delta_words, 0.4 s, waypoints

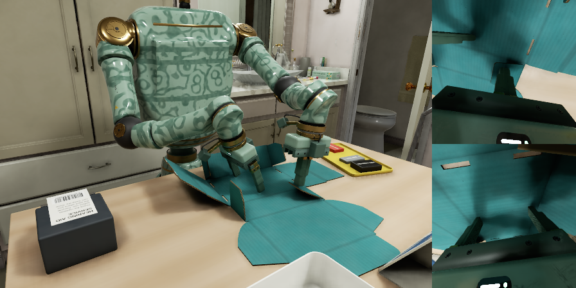R 88 354 722, 33 92 20, -51 0 86, 99. L 216 332 669, -11 99 -5, 90 12 42, 0. Base. Camera 372, 0 33 94, 100 0 0

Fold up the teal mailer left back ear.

R right 1 down 9 tipaway 0 close 1 L right 48 up 29 away 20 tipaway 0 B500500500
